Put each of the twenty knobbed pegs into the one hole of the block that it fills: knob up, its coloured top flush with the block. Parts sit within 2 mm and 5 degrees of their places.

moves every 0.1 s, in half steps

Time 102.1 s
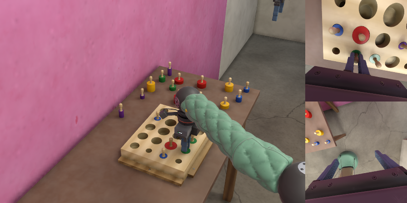C534 R645655658500600500547500588110e760631702 L526716494500600500547500588013e582643382

hold
L503496500500500500521
hold
hold
hold
L503486500
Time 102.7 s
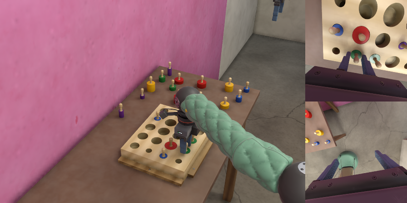C534 R645655658500600500547500588110e760631702 L526716494500600500547500588034e582643382

L503466500
L503440506
L501416516
L503422542
L503450579
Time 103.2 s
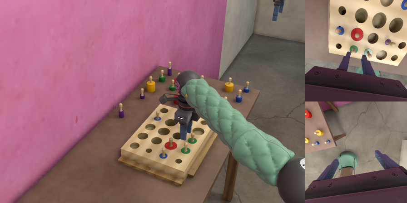C534 R646655658500600500547500588110e760631702 L526701499500600500547500588034e580640384

L500480602
L500498610
L502506609e442464601
L502506606e447466605
L503506607e450470611
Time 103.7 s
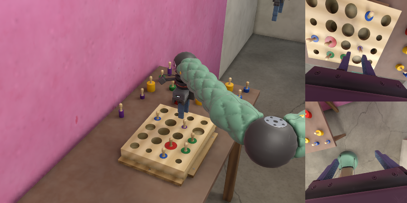C534 R645655658500600500547500588110e759631702 L526700528500600500547500588034e565630408

L503508610
L502508606
L502510606
L502508606e468490615
L502510606e472490619
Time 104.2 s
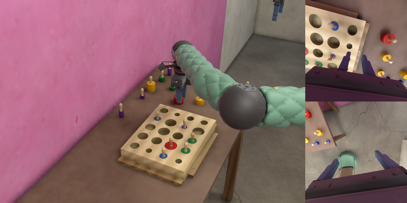C534 R645655658500600500547500588110e760631702 L526704558501600499547500588034e555625437

L502512606e476498617
L502516603
L500518593
L502518581
L500518557
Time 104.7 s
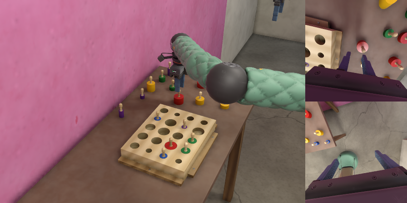C534 R645655658500600500547500588110e760631702 L526709585501600499547500588034e551626464

L500518531e496512550
L500512514
hold
hold
hold
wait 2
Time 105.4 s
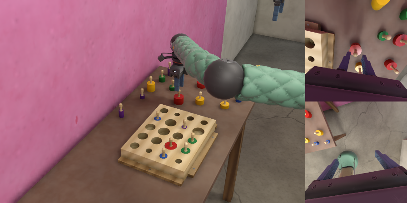C534 R646655658500600500547500588110e760630702 L526712590500600500547500588034e551627469

L500498494
hold
L499498496
hold
hold
